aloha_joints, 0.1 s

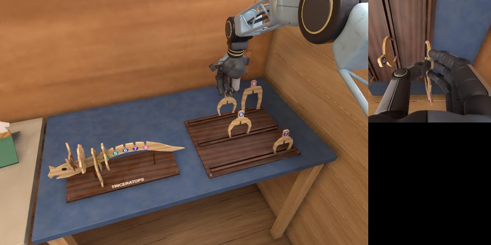R joints -2 65 0 57 1 55 -6, 962 32 140, 6 1 -100, 99 12 6, 1, tips 0 -7 175, 30 6 176, 0 17 179, -30 5 176. Torso joints 595. Camera 125 372 778, 72 -13 -68, -18 -98 -1
[-0.037, 1.128, -0.006, 0.995, 0.015, 0.955, -0.099, 0.01, 0.000, -0.007, 0.175, 0.030, 0.006, 0.176, 0.000, 0.017, 0.179, -0.030, 0.005, 0.176, 0.595]

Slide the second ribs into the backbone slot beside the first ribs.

[-0.047, 1.061, 0.016, 1.030, 0.006, 0.988, -0.146, 0.00, 0.000, 0.001, 0.171, 0.030, 0.005, 0.176, 0.000, 0.006, 0.175, -0.030, 0.005, 0.176, 0.595]
